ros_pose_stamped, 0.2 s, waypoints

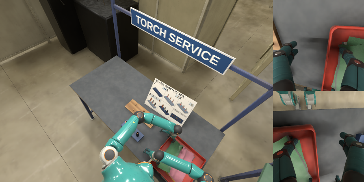R 269 68 886, 0 21 -98, 1 98 21, 114, tips 0 -66 146, 12 65 147, -12 66 147. L 497 83 884, -1 19 -98, -1 -98 -19, 115, tips 0 67 145, 12 -66 147, -12 -65 147. Base. Camera 5 -29 2166, 41 41 -82, 70 -71 0
right_pose: {position: {x: 0.2690, y: 0.0681, z: 0.8862}, orientation: {x: 0.004, y: 0.994, z: 0.107, w: 0.001}}
right_gripper: {position: 0.1145}
right_thumb: {thumb_x: 0.0000, thumb_y: -0.0662, thumb_z: 0.1456}
right_index: {index_x: 0.0115, index_y: 0.0650, index_z: 0.1471}
right_middle: {middle_x: -0.0115, middle_y: 0.0657, middle_z: 0.1468}
left_pose: {position: {x: 0.4971, y: 0.0829, z: 0.8842}, orientation: {x: -0.995, y: 0.005, z: 0.006, w: 0.097}}
left_gripper: {position: 0.1151}
left_thumb: {thumb_x: 0.0000, thumb_y: 0.0667, thumb_z: 0.1454}
left_index: {index_x: 0.0115, index_y: -0.0657, index_z: 0.1469}
left_middle: {middle_x: -0.0115, middle_y: -0.0654, middle_z: 0.1467}
base: {forward: 0.0000, left: 0.0000, turn_left: 0.000}

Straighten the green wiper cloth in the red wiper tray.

right_pose: {position: {x: 0.2697, y: 0.0688, z: 0.8902}, orientation: {x: 0.003, y: 0.994, z: 0.107, w: 0.001}}
right_gripper: {position: 0.1144}
right_thumb: {thumb_x: 0.0000, thumb_y: -0.0660, thumb_z: 0.1456}
left_pose: {position: {x: 0.4970, y: 0.0829, z: 0.8834}, orientation: {x: -0.995, y: 0.004, z: 0.006, w: 0.100}}
left_gripper: {position: 0.1153}
left_thumb: {thumb_x: 0.0000, thumb_y: 0.0663, thumb_z: 0.1454}
left_middle: {middle_x: -0.0115, middle_y: -0.0656, middle_z: 0.1467}
